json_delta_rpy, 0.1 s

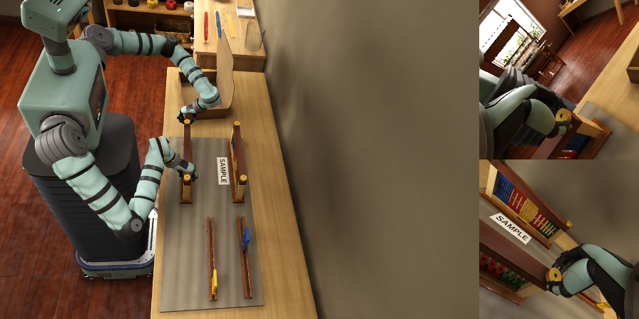R 365 -103 982, 0 1 -100, 98 -18 0, 20, tips 12 23 105, 20 56 105, 5 55 105. L 365 206 981, 0 0 -100, 99 -17 0, 20, tips 13 -23 104, 21 -55 105, 6 -56 105. Base. Camera 353 -841 2058, 17 60 -78, 99 -9 14

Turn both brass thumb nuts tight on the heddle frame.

{"right": {"rotation": {"roll": -0.2, "pitch": -0.1, "yaw": 1.9}, "thumb": {"thumb_x": -0.5, "thumb_y": -2.6, "thumb_z": 0.5}, "index": {"index_x": 0.0, "index_y": 1.6, "index_z": 0.5}, "middle": {"middle_x": 0.0, "middle_y": 1.7, "middle_z": 0.5}}, "left": {"position": {"x": 0.2, "y": -0.4, "z": 0.0}, "rotation": {"roll": 0.0, "pitch": 0.0, "yaw": 1.9}, "grip": 0.26, "thumb": {"thumb_x": 0.0, "thumb_y": 3.2, "thumb_z": 0.5}, "index": {"index_x": 0.5, "index_y": -1.5, "index_z": 0.0}, "middle": {"middle_x": 0.0, "middle_y": -2.0, "middle_z": 0.0}}}
